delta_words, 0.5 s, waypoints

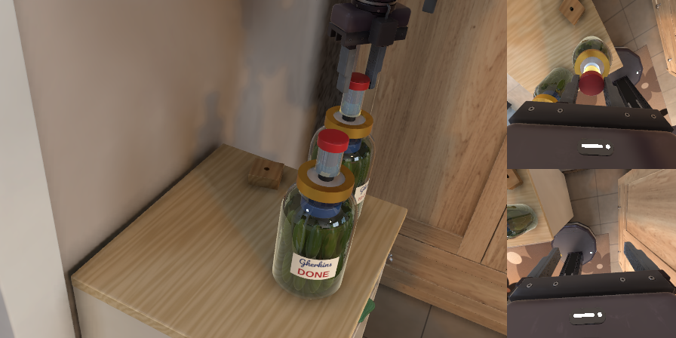R 373 274 996, 0 100 2, 52 -2 86, 110. L 191 348 755, 0 100 1, 91 0 42, 40. Base. Camera 609, 5 57 82, 100 -8 0

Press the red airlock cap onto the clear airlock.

R right 0 L down 4 near 1 tipnear 1 cw 7 close 10 B500500500
